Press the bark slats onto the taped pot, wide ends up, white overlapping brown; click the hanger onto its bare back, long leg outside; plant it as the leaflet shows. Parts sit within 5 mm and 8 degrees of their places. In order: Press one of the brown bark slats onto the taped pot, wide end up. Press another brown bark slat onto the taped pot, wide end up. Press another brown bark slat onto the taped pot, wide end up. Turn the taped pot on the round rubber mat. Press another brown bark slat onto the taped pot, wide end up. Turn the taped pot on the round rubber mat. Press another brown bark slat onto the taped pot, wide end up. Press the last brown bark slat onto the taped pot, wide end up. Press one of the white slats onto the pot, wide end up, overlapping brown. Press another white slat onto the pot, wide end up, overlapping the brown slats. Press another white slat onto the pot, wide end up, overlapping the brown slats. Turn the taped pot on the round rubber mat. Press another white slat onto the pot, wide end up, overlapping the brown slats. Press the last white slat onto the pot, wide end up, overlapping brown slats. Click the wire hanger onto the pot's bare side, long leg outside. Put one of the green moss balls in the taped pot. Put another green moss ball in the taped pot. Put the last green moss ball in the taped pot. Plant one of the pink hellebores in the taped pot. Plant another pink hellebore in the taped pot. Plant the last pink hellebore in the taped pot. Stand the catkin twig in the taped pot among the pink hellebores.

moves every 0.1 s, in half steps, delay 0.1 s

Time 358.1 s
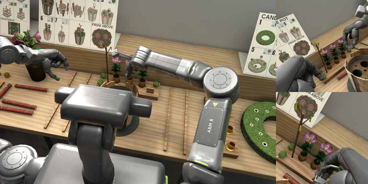C546 R499676445480598502505499600008t515536625i523558626m506559625r490543556l478542551e571614369 L436653419539592498456516412026t515482624i515425625m507456574r490460566l478461559e359645345

R466522483497498492500
R489524489499500497500
R498520493
R501510496
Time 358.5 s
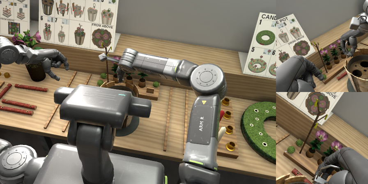C546 R493680442485599499505502600008t515536625i523558626m506559625r490543556l478542551e562614371 L437653418539592498456517412026t515482624i515425625m507456574r490460566l478461559e359645346

R500502496500500500500
hold
hold
hold
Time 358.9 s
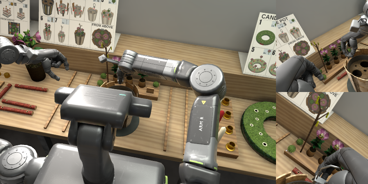C546 R492681442485599499505502600008t515536625i523558626m506559625r490543556l478542551e562615372 L437653418539592498456517412026t515482624i515425625m507456574r490460566l478461559e359645345

hold
hold
R504496500
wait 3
R501502498
R501506498501502498500
